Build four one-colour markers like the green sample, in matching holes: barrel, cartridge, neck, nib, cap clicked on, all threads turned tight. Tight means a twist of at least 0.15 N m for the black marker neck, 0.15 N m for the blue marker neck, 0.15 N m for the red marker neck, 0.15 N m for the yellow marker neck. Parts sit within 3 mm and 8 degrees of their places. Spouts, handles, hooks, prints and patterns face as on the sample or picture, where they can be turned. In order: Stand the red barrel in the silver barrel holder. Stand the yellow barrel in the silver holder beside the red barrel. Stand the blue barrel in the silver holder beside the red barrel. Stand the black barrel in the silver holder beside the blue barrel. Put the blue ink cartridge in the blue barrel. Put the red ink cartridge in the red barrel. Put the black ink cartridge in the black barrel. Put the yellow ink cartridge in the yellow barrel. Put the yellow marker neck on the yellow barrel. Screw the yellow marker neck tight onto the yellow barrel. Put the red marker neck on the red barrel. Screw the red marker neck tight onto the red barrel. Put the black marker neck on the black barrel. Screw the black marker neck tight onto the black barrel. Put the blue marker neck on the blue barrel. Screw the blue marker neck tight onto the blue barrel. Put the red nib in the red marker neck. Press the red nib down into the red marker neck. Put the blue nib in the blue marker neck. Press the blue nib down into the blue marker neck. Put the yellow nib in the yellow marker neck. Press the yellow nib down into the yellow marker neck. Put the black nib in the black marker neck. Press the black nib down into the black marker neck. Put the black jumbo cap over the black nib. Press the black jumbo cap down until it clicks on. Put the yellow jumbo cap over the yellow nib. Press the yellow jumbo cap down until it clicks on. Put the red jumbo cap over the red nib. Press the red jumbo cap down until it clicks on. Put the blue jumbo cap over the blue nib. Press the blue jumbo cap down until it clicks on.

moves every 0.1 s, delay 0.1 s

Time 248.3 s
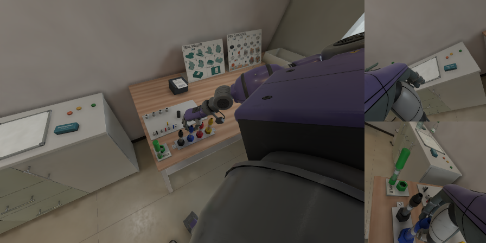C550 R513619339501600500404501526015t515531624i523561625m506561625r490542557e594529316 L383533256500600500570500429096t515512623i521394624m504394625r487393622e391532180 E455550

R500500500500522500500t503529488r500501499
R500500500500526500500
R499500500500534500500
R499500501500540500500
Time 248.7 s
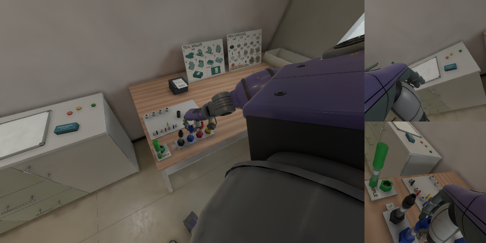C550 R513620339501600500419501558015t515531624i523561625m506561625r490543556e595530315 L383533256500600500570500429096t515512623i521394624m504394625r487393622e391532180 E455550

R499500501500545500500
R499500501501551500500
R500500500501552500500e459519529
R500500500500552500500
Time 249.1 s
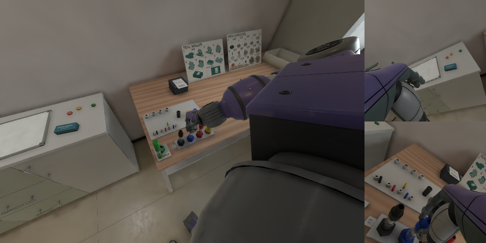C550 R513620339500600500474500597015t514531624i523561625m506561625r490543556e586536323 L383533256500600500570500429096t515512623i521394624m504394625r487393622e391532180 E455550

R500500501500553499500
R500501499499553499500
R500501499499553499500e459511515
R499500499499551499500
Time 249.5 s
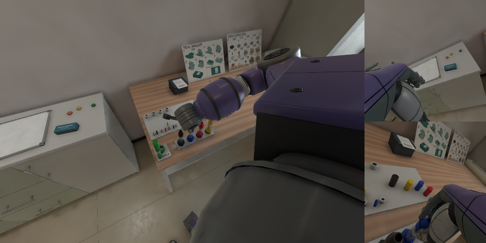C550 R513620339499600501550500586015t514531624i523561625m506561625r490543555e568543333 L383533256500600500570500429096t515512623i521394624m504394625r487393622e391532180 E455550

R499500500499541499500
R499500499499528499500
R500500499500515500500
hold
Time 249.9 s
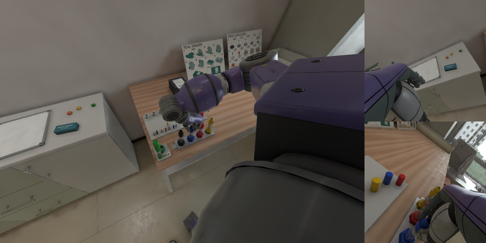C550 R513619339500600500591500542015t514531624i523561625m506561625r490543555e558546336 L384533256500600500570500429096t515512623i521394624m504394625r487393622e391532180 E455550

hold
hold
R499500500499499500500t502515495i499492497m500492497
R499500500499497500500t499500500i500499500m500499500
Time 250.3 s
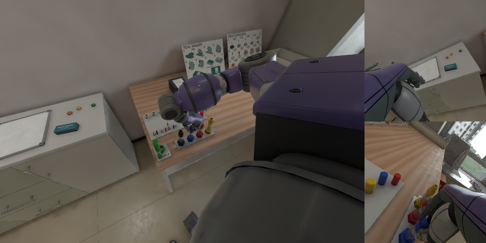C550 R513619339500600501593500538015t514531624i523561625m506561625r490543555e557546336 L384533256500600500570500429096t515512623i521394624m504394625r487393622e391532180 E455550

R500500500500494500500t500499500i500501500m500501500
R500500500500489500500t500499500i500502500m500502500
R500500500500473500500t500499500i500503500m500502500e510493498
R500500500500457500500t500498500i500503500m500503500
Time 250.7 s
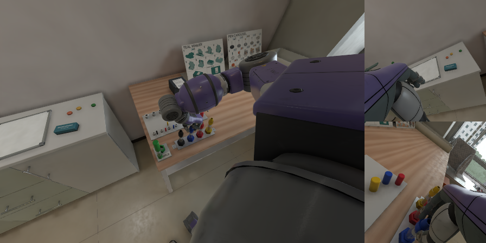C550 R513619339500600500588500547020t514528624i524563625m506563625r490543555e558546336 L384533256500600500570500429096t515512623i521394624m504394625r487393622e391532180 E455550

R501500500500449500500t500495500i500505500m500506500r500499504
R501501499500448500500t501496500r500499505
R500500499500448501500t501498500r500499506
R500500500500447501500r500499506
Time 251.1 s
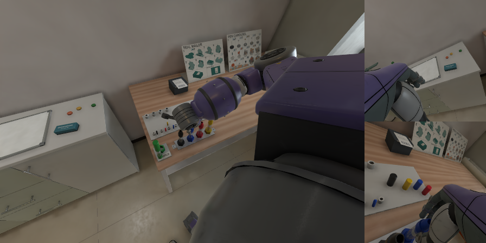C550 R513620339501600500536500593029t514525624i524568625m506569625r490542559e570542332 L383533256500600500570500429096t515512623i521394624m504394625r487393622e391532180 E455550

R501500500500447500500r500499505
R501500500499449500500r500499504
R501500500499449501500
R501500500499450501500
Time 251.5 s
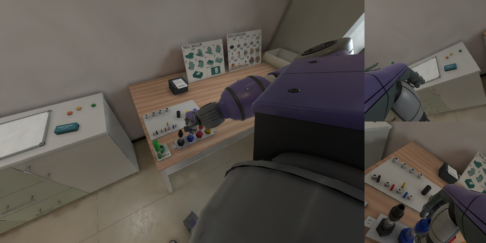C550 R512620339501600500458501591030t515524624i524569625m506570625r490541565e588534321 L383533256500600500570500429096t515512623i521394624m504394625r487393622e391532180 E455550

R500499500500461501500
R500499502500472502500
R500500502499477501500
R500500501499478500500
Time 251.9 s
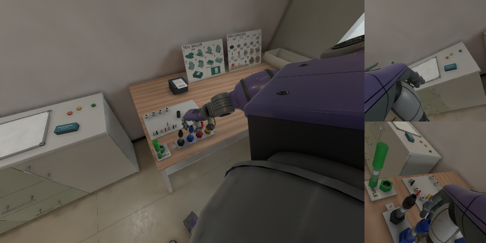C550 R513620339501600500414500550030t515524624i524569625m506570625r490540566e594530315 L383533256500600500570500429096t515512623i521394624m504394625r487393622e391532180 E455550

R500500500500478500500
R500500501501478500500
R500500501500478500500
R500500500500478500500
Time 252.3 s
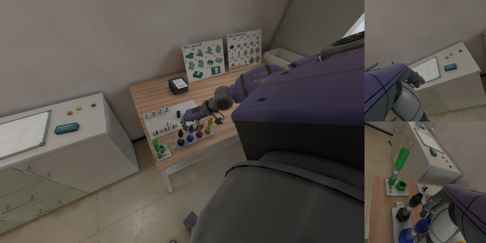C550 R513620339501600500402501520030t515524624i524569625m506570625r490540566e593529317 L383533256500600500570500429096t515512623i521394624m504394625r487393622e391532180 E455550

R500500499500477501500
R500500499500472500500
R500500500500461500500
R499499500499453500500
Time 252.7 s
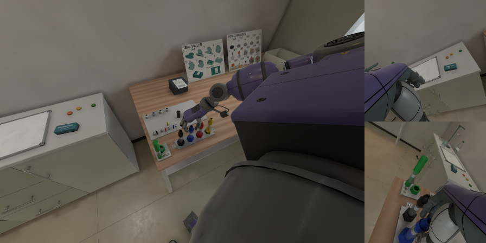C550 R513620339500600500401500489030t515524624i524569625m506570625r490540566e591531319 L383533256500600500570500429096t515512623i521394624m504394625r487393622e391532180 E455550

R499499500499448500500
R499500500500447500500e467516522
R500501500500447500500
R500500501501446500500
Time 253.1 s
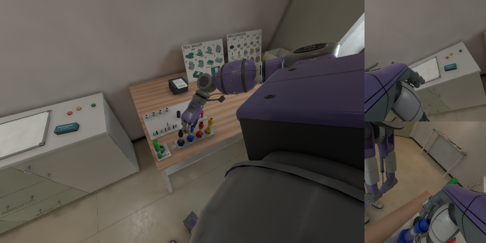C550 R513620339500600499439499421030t515524624i524569625m506570625r490540566e580538327 L383533256500600500570500429096t515512623i521394624m504394625r487393622e391532180 E455550

R500500500501448499500
R500501500501447499500
R500501501501446499500e467505511
R500500501501451499500
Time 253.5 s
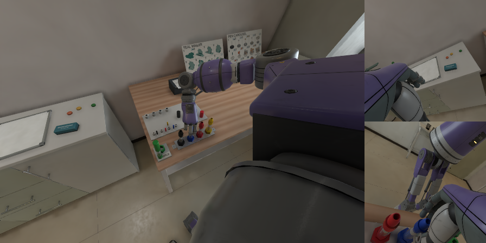C550 R513619339499600499514500401030t515524624i524569625m506570625r490540566e565543334 L383533256500600500570500429096t515512623i521394624m504394625r487393622e391532180 E455550

R500500501501463499500
R501501500501476499500
R501500500501489500500
hold
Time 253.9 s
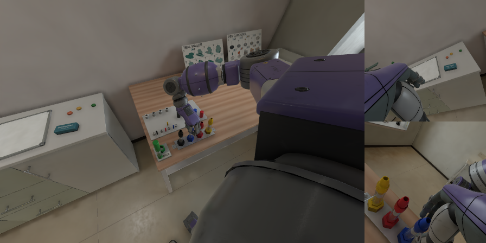C550 R513620339500600500565500424030t515524624i524569625m506570625r490540566e557544337 L383533256500600500570500429096t515512623i521394624m504394625r487393622e391532180 E455550

hold
R499500501500501499500t500501500i500498500m500498500
R499500501500503499500t500504500i500495500m500495500
R500500500500506500500t500504500
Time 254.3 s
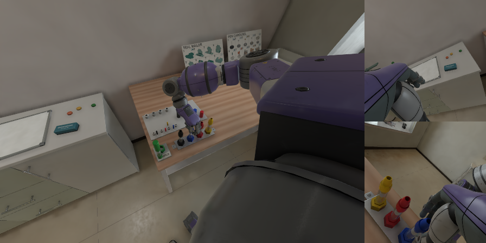C550 R513620339500600500568500426030t515524624i524569625m506570625r490540566e557545337 L383533256500600500570500429096t515512623i521394624m504394625r487393622e391532180 E455550

R501500500500511500500t500504500i500495500m500495500
R500501500500527500500t500504500i500495500m500495500
R500501500500544500500i500495500m500495500
R501500500500551500500t500499500i500501500m500495500e528493492
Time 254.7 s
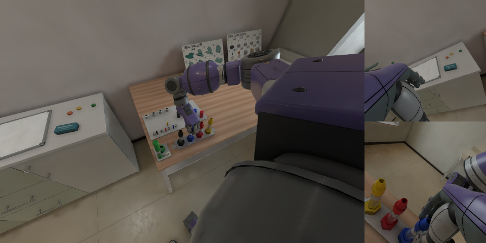C550 R512620339500600500549500413020t515528624i524563626m506563626r490540566e559545336 L383533256500600500570500429096t515512623i521394624m504394625r487393622e391532180 E455550

R501500500500552500500t502511497i499495498m500495498r500500499
R500500500500552501500t503524492i498489496m500491495r500500497
R500500500500552501500t504533486i497484494m500487492
R500500500500553500500t504531487m499486493r500500497
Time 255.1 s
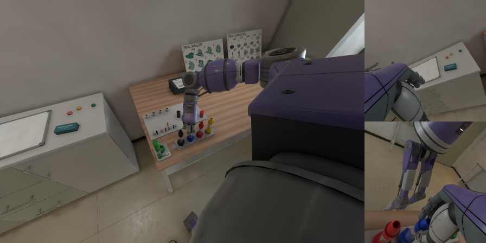C550 R513620339501600500473500404017t515530624i524562625m506561625r490540565e572541331 L383533256500600500570500429096t515512623i521394624m504394625r487393622e391532180 E455550

R500500500501553500500i497483494m499485493r500500497
R500500500501553501500
R501500500501551501500r500500497
R501500500500539501500
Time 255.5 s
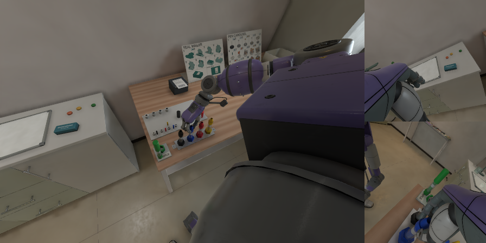C550 R513620339501600500411501454015t515531624i524562625m506561625r490541561e587534322 L383533256500600500570500429096t515512623i521394624m504394625r487393622e391532180 E455550

R500500499500529501500r500501497
R500500499501524500500
R500500500501523500500
R500500499500523500500t503523492i498486495m500488495r500501498e506498495
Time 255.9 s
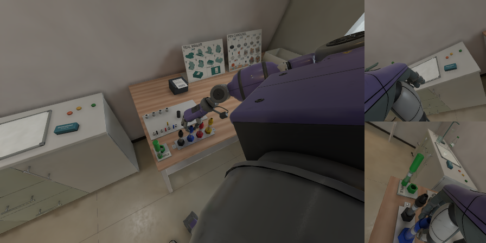C550 R513620339501600500400501501015t515531624i524562625m506561625r490541558e592529318 L383533256500600500570500429096t515512623i521394624m504394625r487393622e391532180 E455550

R500500499499522500500t503524491
R500500500500522500500t503522492i498487495m500489495
R500500500500522500500t503521493i497488496r499501499
R499500500500522500500
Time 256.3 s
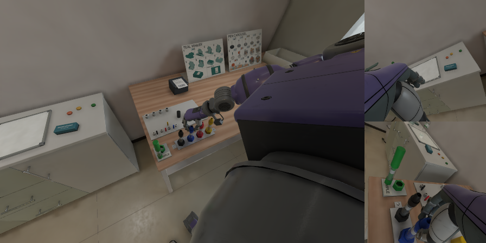C550 R513620339501600500406501534015t515531624i525561625m507561625r490542556e594528315 L384533255500600500570500429096t515512623i521394624m504394625r487393622e391532180 E455550

R500500500500526500500t503523492i497487496
R500500500500534500500
R499500501501541500500t503525491i498486495m499488495
R499500501501546500500t504528489i498485494m499487494
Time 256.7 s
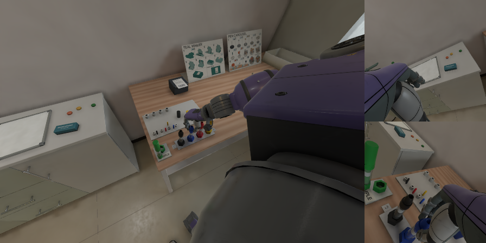C550 R513620339501600499423501564016t515530624i524561626m507561625r489543555e594530316 L384533255500600500570500429096t515512623i521394624m504394625r487393622e391532180 E455550

R500500501500550500500t504531487i497484493m499485493
R500500500500552500500t505531487e459518529
R500501500500553499500
R500500501500552498500i497484494
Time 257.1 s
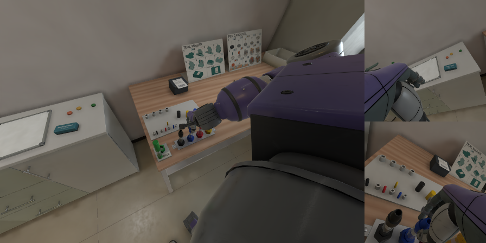C550 R513620339499600500494500600015t514531624i524561625m506561625r489543555e581538326 L384533256500600500570500429096t515512623i521394624m504394625r487393622e391532180 E455550

R500501499499553499500
R499501499500552499500e461512514
R500501499499552499500
R499500499499540499500
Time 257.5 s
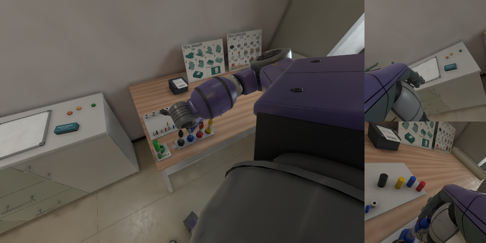C550 R513620339499600501567500574015t514531624i524561625m506561625r489543555e563544335 L383533256500600500570500429096t515512623i521394624m504394625r487393622e391532180 E455550

R499500499499528499500
R499500500500514500500
R500500500500504500500t504524492i498487496m499488495
R500500499t504522492i498488496m499489495
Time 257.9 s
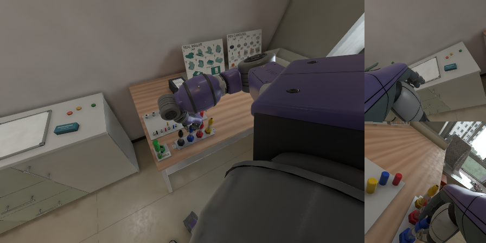C550 R513620339500600500592500538015t514531624i524561625m506561625r489543555e557547336 L383533256500600500570500429096t515512623i521394624m504394625r487393622e391532180 E455550

R500500499499500500500
hold
hold
R500500501500499500500t503516495i498491497m500492497
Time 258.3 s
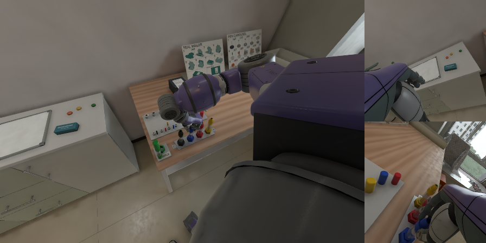C550 R513620339500600500593500538015t515531624i524561626m506561625r489543555e557547336 L383533256500600500570500429096t515512623i521394624m504394625r487393622e391532180 E455550

R500500501500498500500t501506499i499497499m500497499
R500500500500495500500t500499500i500501500m500501500
R500500500500489500500t500499500i500501500m500501500
R500500500500473500500t500499500i500502500m500502500e510493499
